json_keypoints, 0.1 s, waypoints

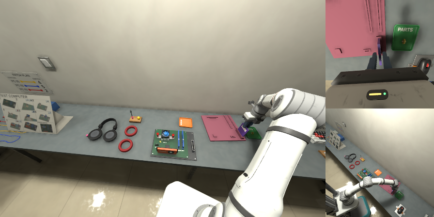R 681 -162 119, 1 -1 -100, 42 -91 1, 17. Head 24 43. Camera 0 184 735, 67 30 -68, 41 -91 0
{"arm": {"points": [680.0, -161.1, 238.5, 673.2, -145.2, 118.4, 688.8, -178.6, 118.7]}, "head": [0.421, 0.748]}

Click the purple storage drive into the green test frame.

{"arm": {"points": [679.9, -161.1, 218.5, 673.2, -145.2, 98.4, 688.8, -178.6, 98.7]}, "head": [0.415, 0.744]}
